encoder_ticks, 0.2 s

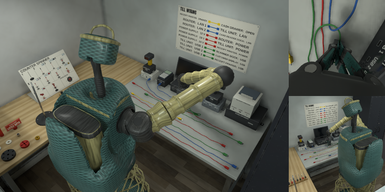R joints 109 29 45 102 -78 -53 -21, 735 -135 22, 0 -1 -100, 99 -14 0, 2. Torso joints 679. Base. Camera -584 -715 1314, 62 44 -65, 56 -83 -3
3294,2383,2554,3207,1161,1444,1813,2,679,0,0,2048

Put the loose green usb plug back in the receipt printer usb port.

3297,2386,2559,3210,1163,1439,1813,0,679,0,0,2048
